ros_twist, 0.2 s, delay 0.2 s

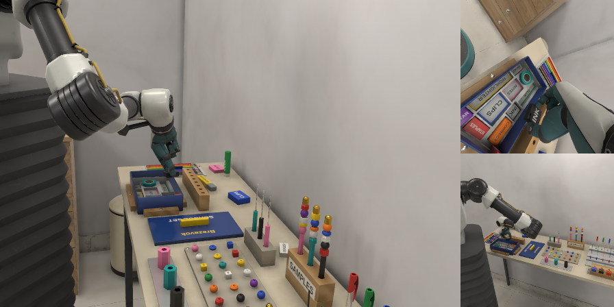R 292 -343 83, 15 -35 -92, 65 74 -17, 19, tips 15 24 124, 15 70 125, 6 45 63, -10 42 56, -22 41 51. Base. Camera -676 -973 494, 87 40 -29, 43 -90 5

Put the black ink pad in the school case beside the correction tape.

twist: {linear: {x: 0.002, y: -0.002, z: -0.002}, angular: {x: 0.00, y: 0.00, z: 0.00}}
gripper: {position: 0.004}
thumb: {thumb_x: 0.000, thumb_y: 0.000, thumb_z: 0.000}
index: {index_x: 0.000, index_y: 0.000, index_z: 0.000}
middle: {middle_x: 0.000, middle_y: 0.000, middle_z: 0.000}
ring: {ring_x: 0.000, ring_y: 0.000, ring_z: 0.000}
little: {little_x: 0.000, little_y: 0.000, little_z: 0.000}
cmd_vel: {linear: {x: 0.000, y: 0.000}, angular: {z: 0.00}}
